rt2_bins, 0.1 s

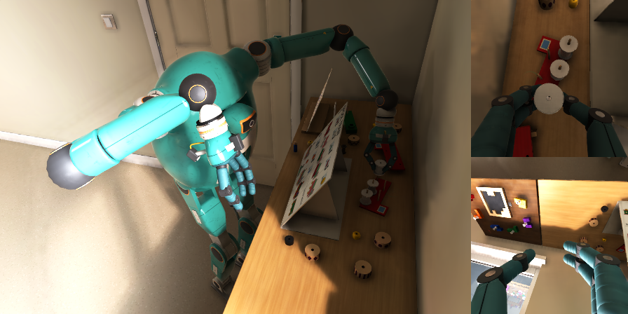R 441 -299 401, 43 -6 -90, -41 88 -25, 44, tips 0 -31 146, 12 30 147, -12 30 147. L 510 317 84, 21 -36 -91, -92 -40 -5, 17, tips 0 19 145, 12 -16 147, -12 -15 146. Base. Camera 812 -636 907, -58 52 -62, 73 67 -11

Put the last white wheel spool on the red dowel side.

0 128 128 128 128 128 128 167 128 128 128 128 128 128 128 128 128 128 128 121 128 128 128 251 128 128 128 128 128 128 128 128 128 128 128 128
